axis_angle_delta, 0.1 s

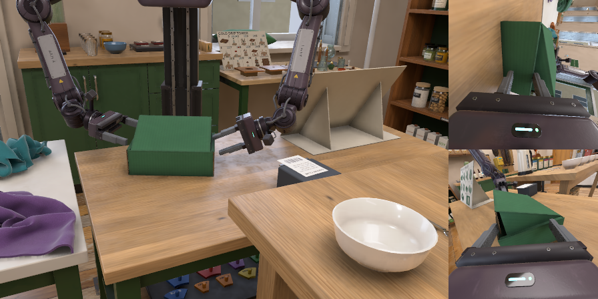R 366 -98 89, 30 94 -17, 95 -31 -6, 110. L 369 161 63, 0 -92 -39, -1 -39 92, 42. Base. Camera 1432 162 484, -92 1 -38, 0 100 3

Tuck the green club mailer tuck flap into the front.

right position: -1.0 0.0 -0.2; rotation: -0.49 0.49 -0.72 0.3; gripper: 11.0
left position: -0.1 0.1 -0.7; rotation: 0.97 0.15 0.17 1.8; gripper: 4.0
base: 0.0 0.0 0.0
